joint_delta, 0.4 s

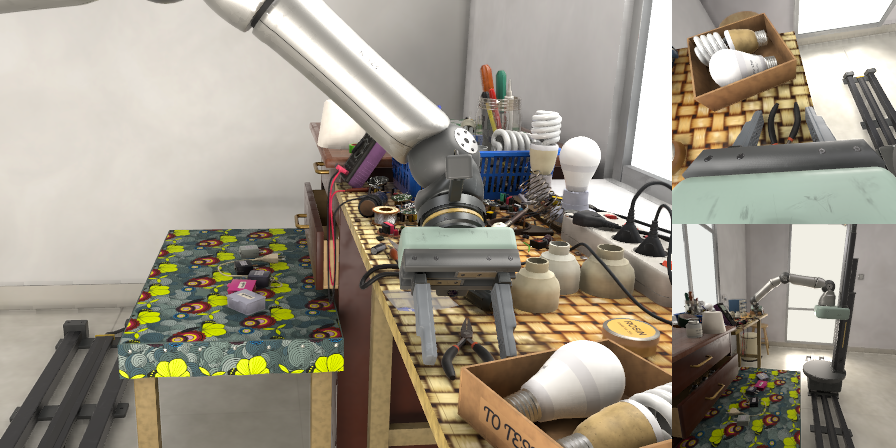R joints -1 75 -8 56 -49 63 -58, 701 -198 718, -5 -76 -64, -100 7 0, 61. Torso joints 457. Base. Camera 519 -774 1005, 10 96 -28, 100 -10 1

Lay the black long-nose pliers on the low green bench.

R499484500512500502497477
